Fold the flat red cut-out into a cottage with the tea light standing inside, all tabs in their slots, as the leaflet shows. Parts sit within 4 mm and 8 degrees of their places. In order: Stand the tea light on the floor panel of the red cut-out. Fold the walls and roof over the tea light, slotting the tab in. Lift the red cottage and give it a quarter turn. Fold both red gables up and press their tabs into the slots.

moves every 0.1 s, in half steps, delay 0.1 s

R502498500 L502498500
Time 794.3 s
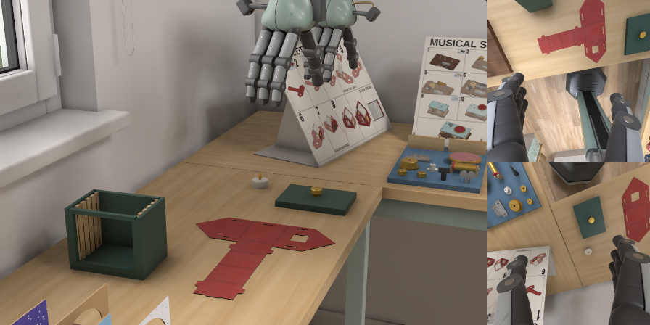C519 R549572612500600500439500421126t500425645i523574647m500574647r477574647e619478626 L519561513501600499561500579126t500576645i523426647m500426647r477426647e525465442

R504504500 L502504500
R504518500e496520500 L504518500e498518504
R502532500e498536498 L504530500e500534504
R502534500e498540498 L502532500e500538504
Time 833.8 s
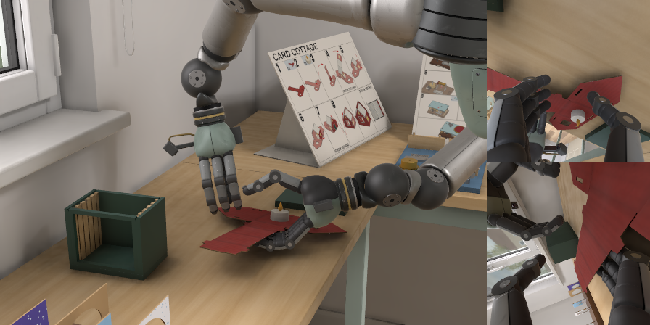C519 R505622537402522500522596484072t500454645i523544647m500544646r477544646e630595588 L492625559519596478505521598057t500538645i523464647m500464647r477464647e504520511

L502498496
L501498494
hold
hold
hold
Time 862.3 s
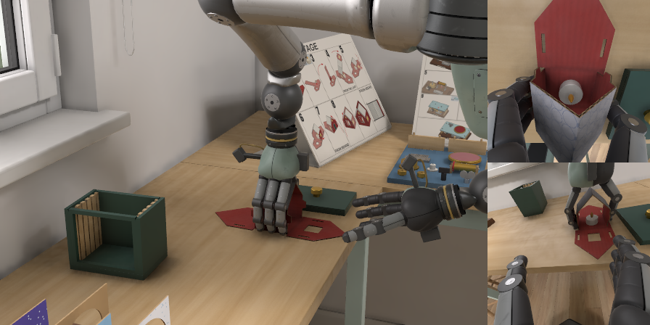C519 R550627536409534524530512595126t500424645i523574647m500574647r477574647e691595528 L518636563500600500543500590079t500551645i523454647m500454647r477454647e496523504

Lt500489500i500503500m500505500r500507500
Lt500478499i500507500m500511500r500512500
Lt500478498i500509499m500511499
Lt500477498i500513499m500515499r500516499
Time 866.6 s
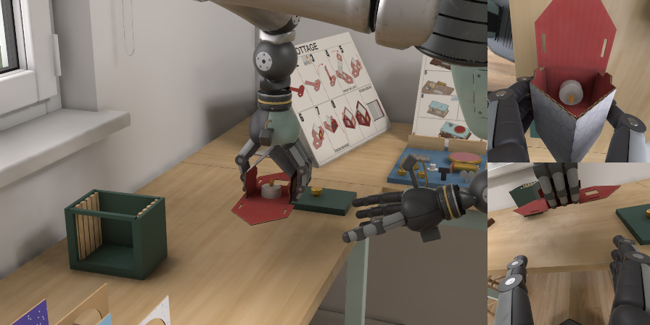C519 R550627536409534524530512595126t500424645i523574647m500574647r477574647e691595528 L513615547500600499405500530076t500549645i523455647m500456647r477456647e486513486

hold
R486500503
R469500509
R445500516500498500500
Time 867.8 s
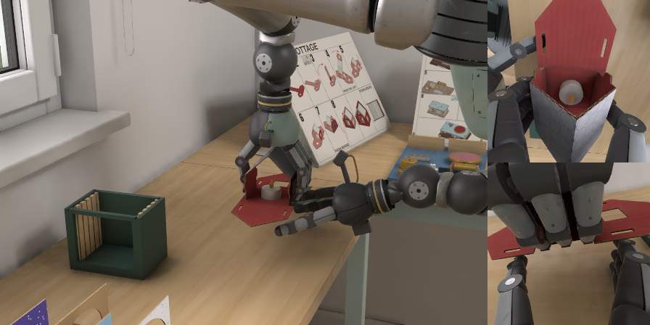C519 R521628545409534523529512595126t500424645i523574647m500574647r477574647e664609531 L514616547500600500405500530076t500549645i523455647m500456647r477456647e486514487

R498498500t500502500i500498500m500498500r500498500 L502538498
Rt500503501i500498501m500498501r500498501 L502546498
Rt500511504i500494502m500494502r500494502 L502550498
Rt500520505i500490503m500490503r500489503 L502548500m500514499r500514498
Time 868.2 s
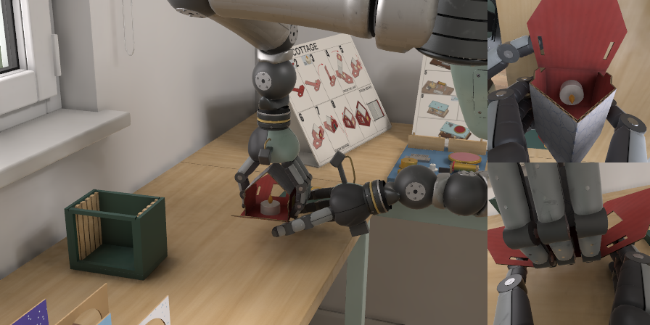C519 R521628545409534523529512595125t500428646i523572647m500572647r477572647e663609531 L513626547500600499405500530076t500550645i523456646m500456646r477456647e486520488

Rt500523505i500488503m500488503r500488503 L502546498e501526508
R502496500i500490503r500491502 L502538498e501520508
R502498500504500498500t500511501i500491502m500494501r500494501 L504530498e503518508
R502498502506500497500t500506499i500492501m500496500r500496500 L502518500e503512506
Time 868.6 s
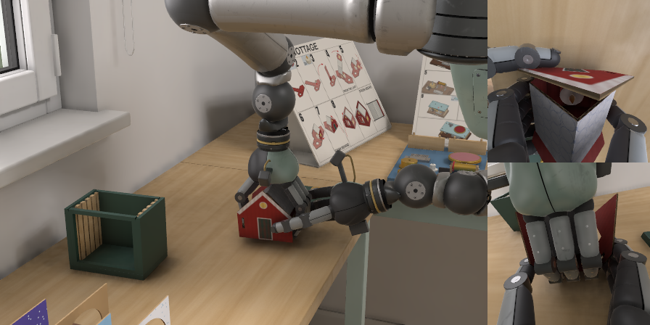C519 R521628545409534523529511595094t500448651i523561650m500560650r477560650e663609531 L514634547500600499405500530076t500550645i523456646m500456646r477456646e487525490

R502496504506500499500t500505499i500493500m500496500r500497500 L502512498e500510502
R502498504506500497500t500506498i500494499m500496499r500496499 Le500504500
R502498504506500497500t500508498i500494499m500495499r500495499 L500500498502500500500
Rt500509498i500494499m500494499r500494499
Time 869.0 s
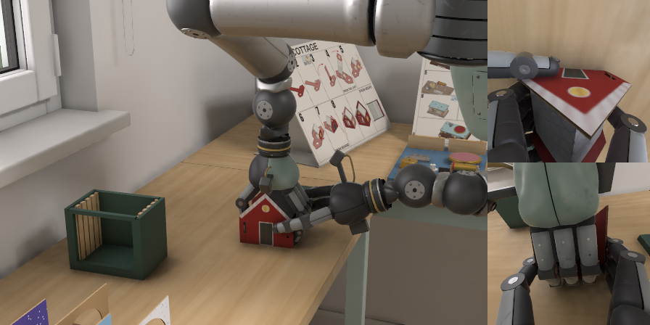C519 R521628546409534525529506596084t500452649i523553650m500554650r477554650e663609531 L514636547500600500405500530076t500550645i523456646m500456646r477456646e487526490

R504500500t500506497i500497498m500496498r500496498
Rt500501497i500499498m500499498r500499498
Rt500499497m500500498r500500498
Rt500499498i500498499m500500499r500499499
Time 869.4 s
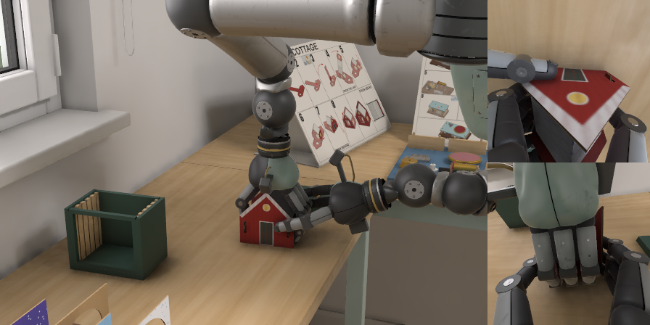C519 R521628546409534525529506596081t500452646i523551648m500550648r477550648e663609531 L514636547500600500405500530076t500550645i523456646m500456646r477456646e487526490

Rm500499499
Rt500500499
R504498504502500500500
R505498508504500500500
R505500508504500500500t500501500i500499499
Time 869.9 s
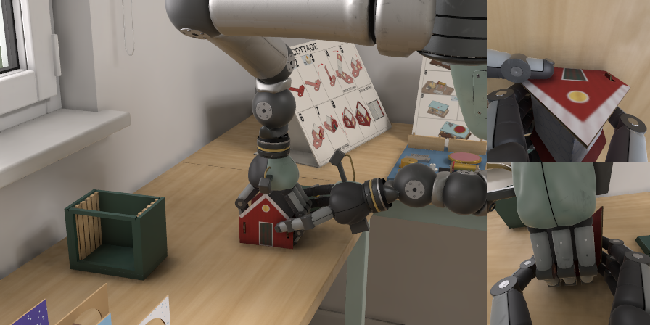C519 R521628547410534526529505596082t500449645i523550647m500549647r477549647e663609532 L514636547500600500405500530076t500550645i523456646m500456646r477456646e487526490

R505500508 Lt500485499i500507500m500509499r500509499
R505500506502500500500t500502500 Lt500496500i500502500m500502500r500502500
Lt500501500i500499500m500499500r500499500
hold
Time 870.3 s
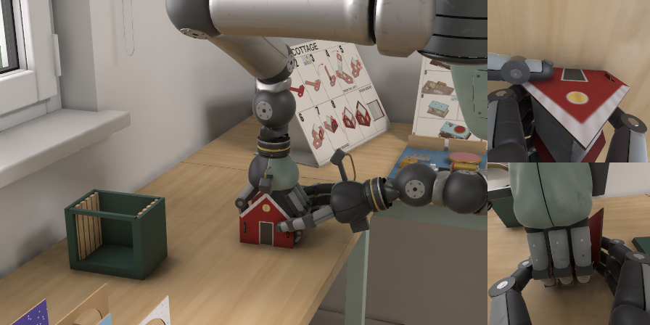C519 R521628548410534526529503596085t500446645i523550646m500549647r477549647e664609532 L514636548500600500405500530078t500550645i523455646m500455646r477455646e487526490

Rr500500499 Lt500501500m500499500r500499500
L502498498500500500500i500499500r500499500
Lt500503500i500497500m500496500r500496500
Rr500501500 Lt500507500i500491500m500492500r500492500
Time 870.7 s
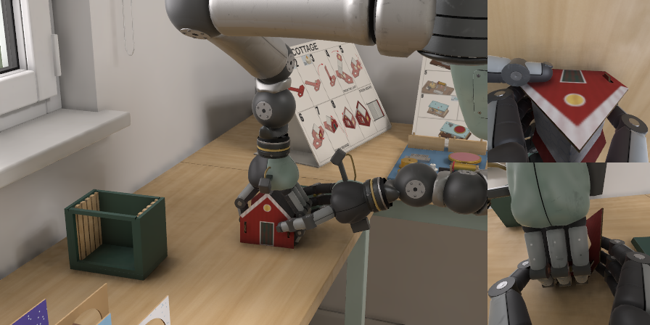C519 R522628548410534526529503596085t500447645i523550646m500549647r477549646e664609532 L513636547500600500405500530081t500552645i523453646m500454647r477454646e487526490

Lt500506500i500492500r500492500
Ri500499500 Lt500503500i500495500
Lt500499500i500499500
Lt500499500
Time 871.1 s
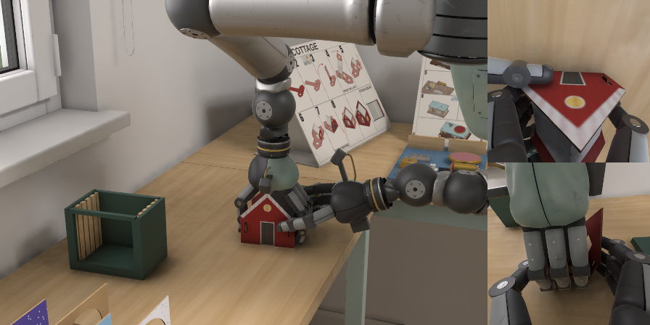C519 R522628548410534526529503596083t500448645i523551646m500549647r477550647e664609532 L513636547500600500405500530092t500556645i523446647m500446647r477446646e487526490

hold
Rm500501500
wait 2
R500498498t500501500i500499500
R500498496t500501500i500499500
R499498494502500500500t500499500i500501500 L502496500
R499498492t500499500i500501500 L502488498
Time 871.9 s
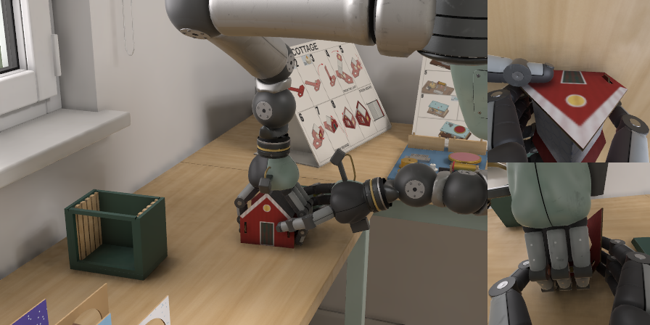C519 R521628548410534526529502596084t500448645i523551646m500550647r477550647e663609532 L514636547500600500405500530092t500556645i523446647m500446647r477446646e487526490

R501500492t500501500i500499500m500498500r500498500 L502478498
R501500494502500500500t500508500i500495500m500497500r500496500 L502464498
R499500494t500517500i500490501m500492500r500492500 L502448500
R499498494t500524498i500486500m500489500r500489500 L500434500
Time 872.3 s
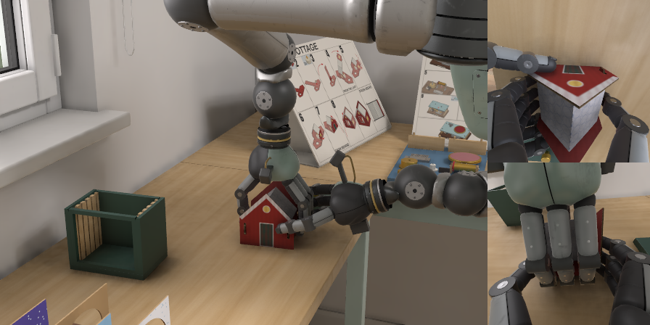C519 R521628546410534527529501596076t500452645i523549646m500547647r477546646e663609531 L514628547500600500405500530092t500556645i523446647m500446647r477446646e486521488

R499498494502500498500i500487500m500490500r500491500 L500428500
R499500494t500518497i500489499m500488499r500487499 L502420500
R501500494t500520496i500487498m500484498r500482498 L504416500e505440491
R502500496t500521496r500482498 L502416498e514424495
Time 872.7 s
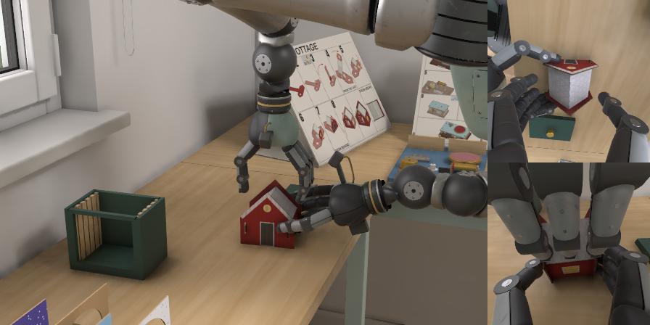C519 R521628545410534527529500596066t500459645i523542646m500542646r477543646e662609530 L514611547500600500405500530092t500556645i523446647m500446647r477446646e486510486

Ri500488499 L502424498e513432493
Rt500522496r500484499 L502446500
L502468500
L500484500
